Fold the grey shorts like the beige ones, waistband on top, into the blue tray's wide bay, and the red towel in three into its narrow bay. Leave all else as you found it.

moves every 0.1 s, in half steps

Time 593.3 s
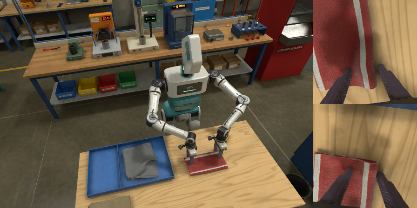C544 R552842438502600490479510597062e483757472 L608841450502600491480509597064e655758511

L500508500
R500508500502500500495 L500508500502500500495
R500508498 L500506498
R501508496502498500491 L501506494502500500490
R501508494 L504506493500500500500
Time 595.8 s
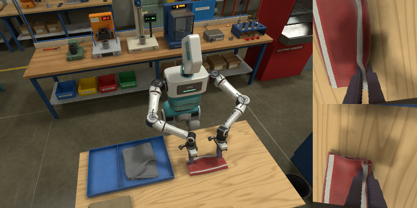C544 R554841432505598480480521596011e483757472 L609841444503598480480520596011e656758512

R497510497502500500495 L504508499500500500495
R496508499502500502495 L502508498500500500495
R496510499500500502495 L502508498500500498495
hold
hold
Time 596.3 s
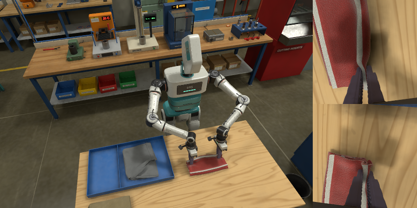C544 R554841432505598480480521596011e483757472 L609841444504598480480521596010e655758512

hold
hold
R496508499
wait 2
R497502497 L505502497
R497494495 L505494497
R497488495502498502500 L503488497502498500500
R497484495 L503482497
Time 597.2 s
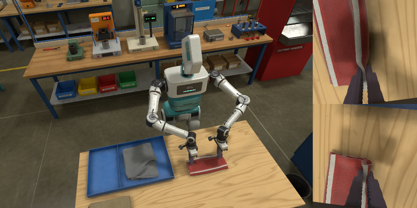C544 R554839432504598480479520596010e483756472 L610839443504598481480520596009e656757512

R498480498 L502480498
R500478498 L502478498
R500478498 L500476498
R500478500 L500476498
R500476500 L500476498
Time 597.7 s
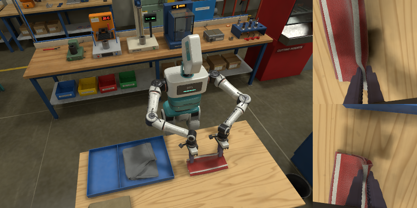C544 R554833431504598480479520596010e482753472 L610833443504598481480520596009e656755512

R500474500 L500474500498500500500
R500472502502502500500 L502474500498502500500
R499472504502506502500 L500472500498504500500
R499472506502506502500 L500472500498506500500
R498470508502504500500 L500470500498506500500
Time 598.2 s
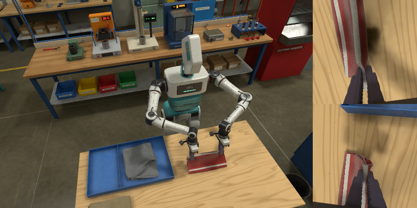C544 R554825432503598481482519597010e482750471 L610825443503598479483521596009e658751512

R498468510502506500500 L500468500498506500500
R498468512502506500500 L500468500498504498500
R498466512502506500500 L500466500498504500500
R497466514504506501500 L498464500498506500500e504478501
R497464516504506501500 L500464500498506500500e504476501
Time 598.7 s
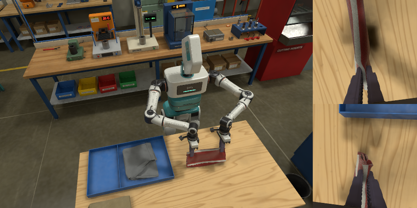C544 R553816436502599483487517598010e481746471 L610816443503597477487523597009e659747513

R495466513 L500466500498506500500
R496478509 L500478500
R499492504500502500500
hold
L500502500
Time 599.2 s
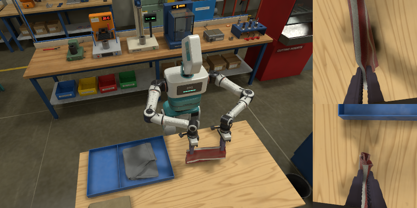C544 R553812437501599483489517598010e480743471 L610812443502597477489523597009e660744513

hold
hold
hold
hold
hold
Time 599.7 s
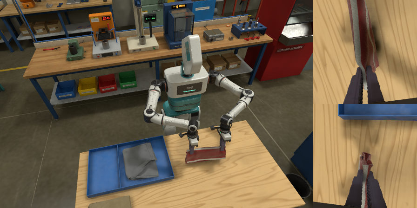C544 R553812437501599483489517598010e480743471 L610812443502597477489523597009e660745513

hold
hold
hold
hold
hold
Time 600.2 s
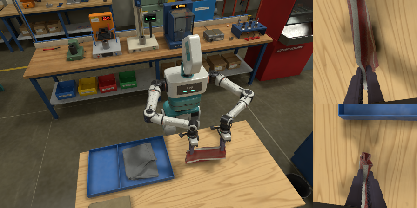C544 R553812437501599483489517598010e480743471 L610812443502597477489523597009e660745513

hold
hold
hold
hold
hold
hold
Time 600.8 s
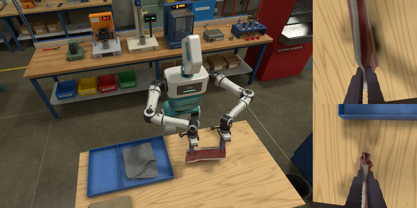C544 R553812437501599483489517598010e480743471 L610812443502597477489523597009e660745513

R500492508500510500500 L495492495496508499500
R500486518500518498500 L492484488494516499500
R501482523498520498500 L491480486494520499500
R501482523498520498500 L488482487494520499500
R501482523500520498500 L488482487494518499500
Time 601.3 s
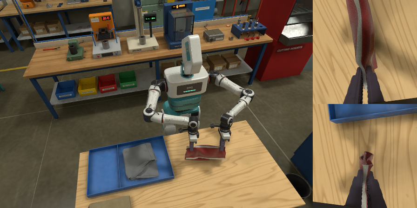C544 R553808442501598482504518598010e479742471 L607808440499596472504528596009e660743513

R501482523500520498500 L489482485494518499500
R502482521500520498500 L491482486494520501500
R502482521498520498500 L490482488494520501500
R501482523498518498500 L490480488494520499500
R501482523498520498500 L488482487492518498500
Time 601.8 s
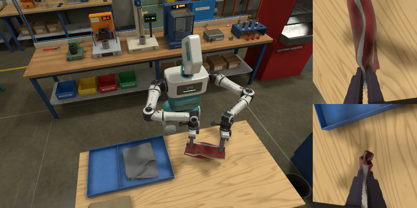C544 R553803448499598481522518596010e479740471 L605803437495595468521532592009e660742513

R502482521500520498500 L488482487492518498500
R502482521500520498500 L491482486494520499500
R502482521498520498500 L491482486494520501500
R501482523498520498500 L490482488494518501500
R501482523498520498500 L490482488494518499500
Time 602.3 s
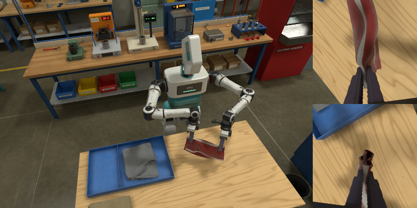C544 R554798454498598481540518590010e480737471 L602798433489593464537537585009e660741513

R502482521498520498500 L488482487494520499500
R502482521500520500500 L488482487494520499500
R501482523500520500500 L491482486494520499500
R501482523498520498500 L491482486494518501500e497488497
R502482521498520498500e504484501 L490482488494518501500e500490498
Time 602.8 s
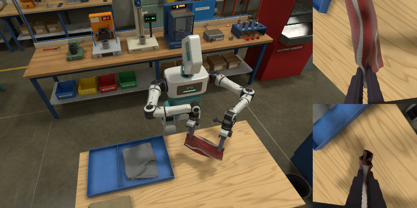C544 R554794460496598480556519581010e482735471 L599794429483591462552541575008e659740512

R502482521498520498500 L490482488494520499500
R502484521498518498500 L490484488494518499500
R501492513 L493492492496510499500
R499496504500504500500 L498496498
hold
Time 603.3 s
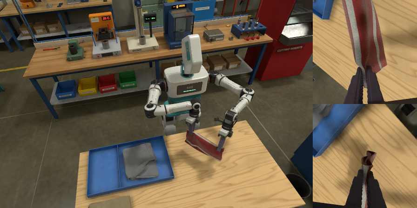C544 R554791464495598480564518575010e483732471 L597791427480590461560543568008e658739512

hold
hold
hold
hold
hold
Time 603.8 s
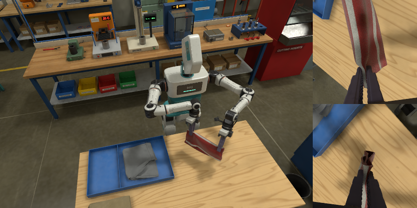C544 R554791463495598480564518575010e483732471 L597791428480590461559543568008e658739512

B499500499
B495500489
B489500474
L496498499498502500500 B481501457
R496498501 B475501444
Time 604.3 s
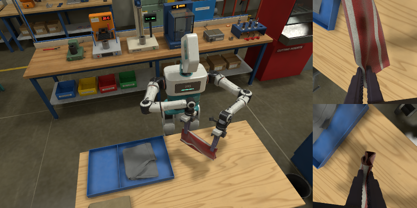C544 R543791469493598481571518568010e475732481 L582791429476590463566543562008e652739508

L496498501 B471502436
B471502434
R500500502500502500500 B472502437
B476501445
B481501457
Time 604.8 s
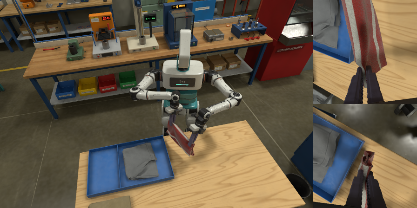C544 R518791489489598483585518550010e454732516 L547791440468590469578543545008e633739501

R502500498 L502500500 B488500473
L504502497 B496500489
R504502497 L506502497 B500500495
B501500489
R500500500 B500500479
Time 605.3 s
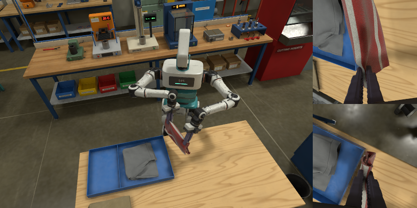C544 R513791492488598484587518545010e450732525 L539791442466590471581543540008e628739499

L496498501 B500500470
R498498500 L496498501 B500500461
B500500454
R498500500 B500500447
L498500501 B500500441
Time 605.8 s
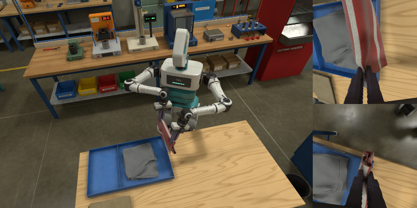C544 R495791499485598486594518530010e440732541 L513791446462590477586543526008e611739487

R498500501 B500500435
B500500430
B500500426
B500500423
L498498501 B500500421
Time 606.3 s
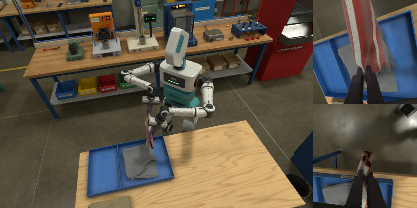C544 R471791518482598490598518503009e429732572 L473791462457590489590543501008e580739474

B500500420
B500500419
B500500419
B500500420
B500500423
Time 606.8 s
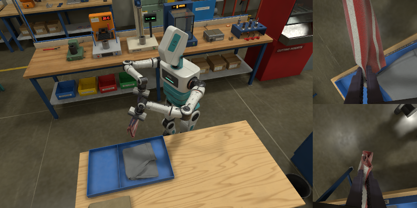C544 R451791545480598496594518473009e428732610 L436791491456590502586543474008e541739471

B500500426
B500500430
B500500435
L501500498 B500500441
B500500447
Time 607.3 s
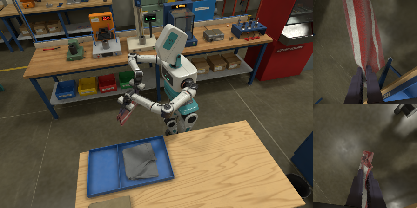C544 R441791571480598501585518450009e436732640 L413791522458590513577543453008e509739476

B500500454
B500500461
L501500498 B500500469
B500500478
R501500498 B500500487
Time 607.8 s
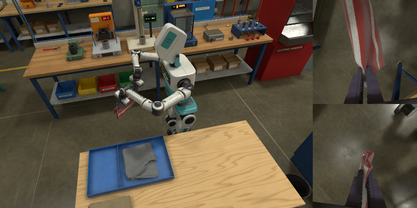C544 R439791584480598504578518440009e443732655 L405791539460590518571543444008e494739483

L501500496 B500500495
R501500498
hold
hold
hold
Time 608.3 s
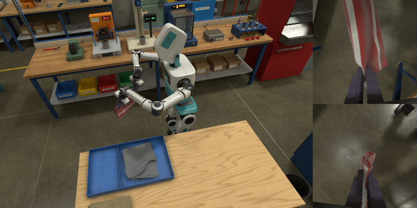C544 R439791584480598504578518440009e444732656 L405791539460590518571543444008e493739483

hold
hold
hold
hold
hold
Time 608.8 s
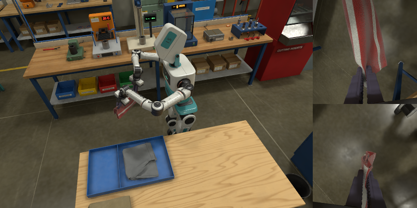C544 R439791584480598504578518440009e444732656 L405791539460590518571543444008e493739483

hold
hold
hold
hold
B504500500
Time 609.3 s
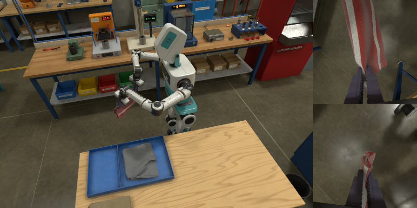C544 R439791584480598504578518440009e444732656 L405791539460590518571543444008e493739483

B512500500
B521500500
B529500501
B536500501
B543500500
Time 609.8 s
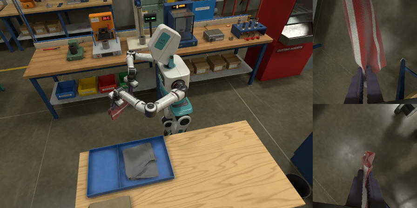C544 R425791580480598504578518440009e432732652 L391791535460590518571543444008e481739480

B549500500
B555500501
B560500501
B564500501
B567500501
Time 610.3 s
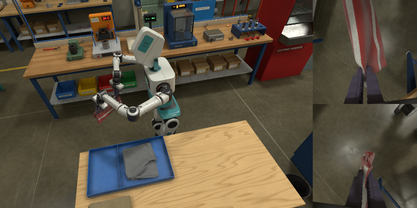C544 R394791571480598504578518440009e402732644 L360791526460590518571543444008e452739471

B569500501
B570500500
B569500500
B568500501
B567500501
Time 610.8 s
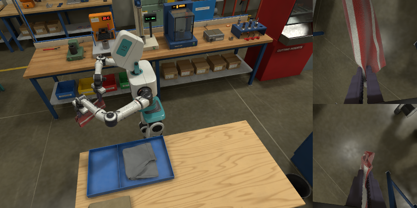C544 R357791561480598504578518440009e365732634 L324791516460590518571543444008e415739461

B564500501
B560500501
B555500501
B549500500
B543500500
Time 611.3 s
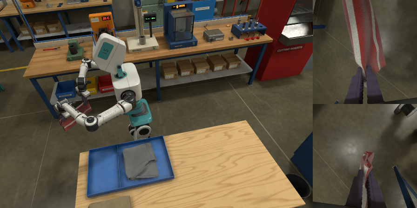C544 R327791553480598504578518441009e334732625 L294791507460590518571543445008e384739453

B536500500
B529500501
B521500501
B512500500
B505500501
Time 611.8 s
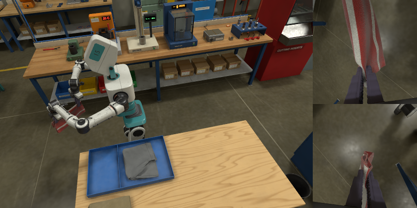C544 R316791549480598504578518441009e320732621 L282791504460590518571543445008e371739449

B502500506
B502500515
B505500526
R501500498 B508501537
L501500496 B510501547
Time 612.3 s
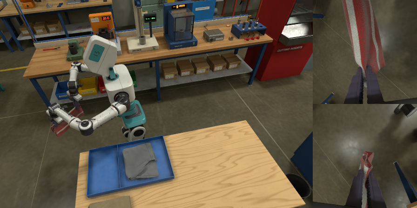C544 R315791538480598502583518448009e313732612 L286791490458590514576543451008e377739444

B511501555
R501500498 B512500562
R501500498500498500500 L500500500 B513500568
L501502498500498500500 B514501573
B515501576
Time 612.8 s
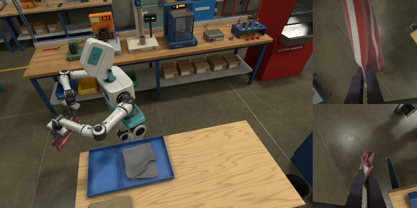C544 R318791509480598497594518471009e298732581 L302791454456590503586543472008e401739433

R501500498500498500500 L501500498 B515501578
B515501579
B515501578
R500500500500498500500 B515501575
R500500500 B514501571
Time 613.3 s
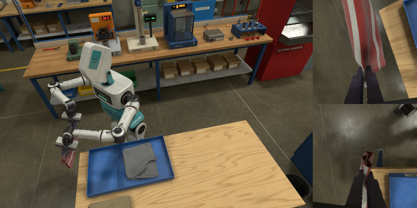C544 R331791476482598491598518500009e291732540 L331791420457590490590543498008e432739429

B513501566
B512501560
B511501553
B509500544
L498500501 B506500534
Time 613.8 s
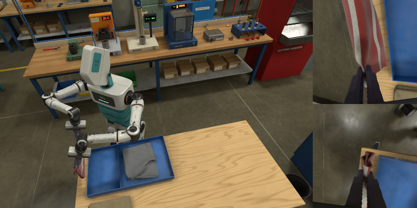C544 R345791456484598487596518520009e293732508 L357791402460590481589543517008e455739431

R499498503 B504500524
R499498503 B503500514
L498500501
R498500501
hold
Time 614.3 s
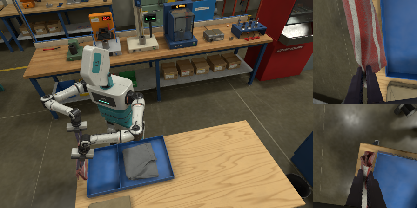C544 R347791454485598487596518523009e294732502 L361791399461590480588543520008e460739432

hold
R500500500
hold
hold
hold
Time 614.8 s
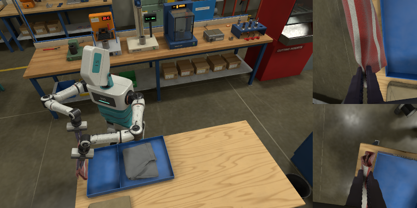C544 R347791454485598487596518523009e294732502 L361791399461590480588543520008e460739432

hold
hold
hold
hold
hold
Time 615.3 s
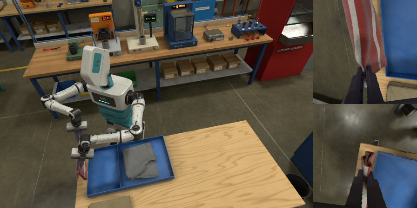C544 R347791454485598487596518523009e294732502 L361791399461590480588543520008e460739432

R490502483498500501500 L488502483493498503500
R479504468497500503500 L474504466487498506500
R476508465495500504500 L470508461485498506500
R478510466493500503500 L473510464484500507500
R482512469493500503500 L477512468484498507500
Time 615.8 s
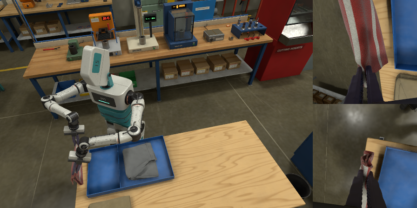C544 R342793446482597483595521521009e294733502 L355793391456584469586549514008e457741432

R484514474495502504500 L479514472484498507500
R488516479495502504500 L483516477482498508500
R490518483493500505500 L487518481482498508500
R495518489493500505500 L493520488484500509500
R498520495495500504500 L495520493488500507500
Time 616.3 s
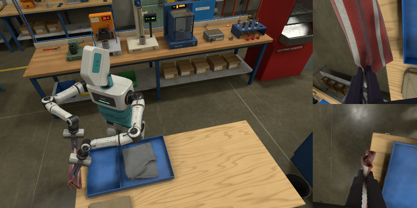C544 R339798441478595479595526519009e294735501 L351798386451576456582557507008e457746432

R499528498498500505500 L498528496492502508500
R500534500499500507500 L502534499497502508500
R504538500498500510500 L504538500501502506500
R505538502500502509500 L504538500501502506500
R505532502500502509500 L506534499
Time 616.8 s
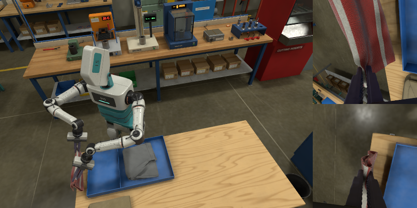C544 R340807441472594478593532517009e297739499 L352808386447572456579561505008e460752433

R507524501499500507500 L509524500502502504500e512508501
R512516503500500504500 L515514504503502503500e515496500
R522510506502500504500 L520508506504502500500e518500501
R529506507 L529506507506502499500e525500502
R536504508502500504500 L536506506
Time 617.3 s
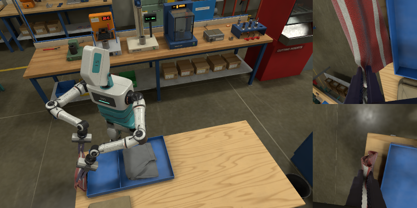C544 R346811442469593479592535517009e302741495 L358811387446574460579561507008e465753434

R539504509503500503500 L540504506504500500500
R541506508 L541506508505502498500
R539506509501500502500 L538506507505502498500
R536508508503502501500 L536508508505500498500
R534510507 L535508509507500497500
